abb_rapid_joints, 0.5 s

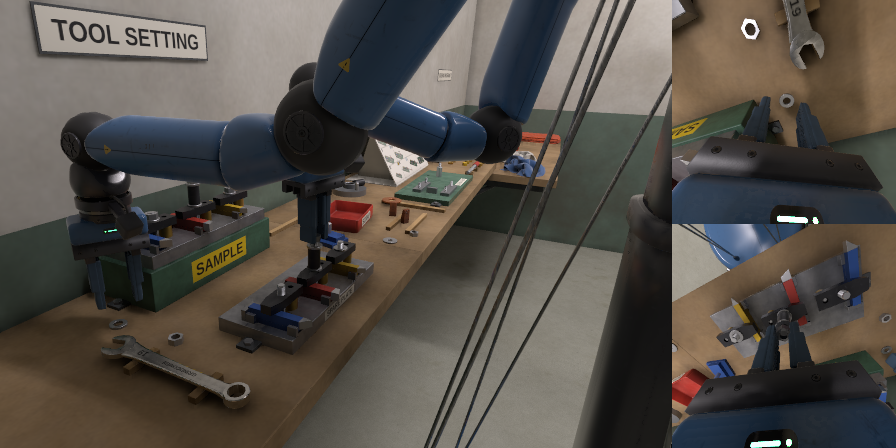R joints -43 8 101 0 -110 56, 372 55 124, 0 0 -100, 22 97 0, 18. L joints 6 25 65 0 -90 -36, 584 265 56, 0 0 -100, 51 86 0, 38. Torso joints 826. Base. Camera 49 645 375, 41 -85 -33, -90 -44 3
T_ROB_R: MoveAbsJ [-42.8,8.0,101.5,0.1,-109.7,55.7], vmax, fine, tool0;
T_ROB_R: g_MoveTo 18.0;
T_ROB_L: MoveAbsJ [5.7,25.2,64.6,0.3,-89.5,-36.1], vmax, fine, tool0;
T_ROB_L: g_MoveTo 38.3;
Set_torso [826.4];
Set_base [0.0,0.0,0.0];

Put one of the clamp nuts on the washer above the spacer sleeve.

T_ROB_R: MoveAbsJ [-42.7,7.9,101.5,0.2,-109.4,118.9], vmax, fine, tool0;
T_ROB_R: g_MoveTo 10.1;
T_ROB_L: MoveAbsJ [5.7,25.2,64.4,0.3,-89.4,-36.2], vmax, fine, tool0;
Set_base [0.0,0.1,0.0];
